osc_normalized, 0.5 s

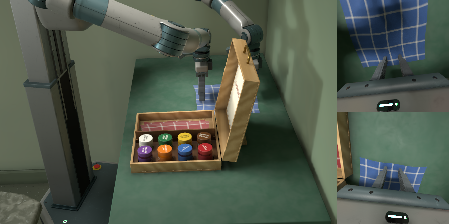R 514 87 821, 0 0 -100, -23 97 0, 40. L 706 133 821, 0 0 -100, -23 97 0, 40. Base. Camera 811 -1515 1751, -23 82 -52, 97 24 -5

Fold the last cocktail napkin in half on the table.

[-0.001, -0.004, -0.042, 0.000, 0.000, 0.000, 0.37, -0.003, 0.000, -0.043, 0.000, 0.000, 0.000, 0.38, 0.000, 0.000, 0.000]
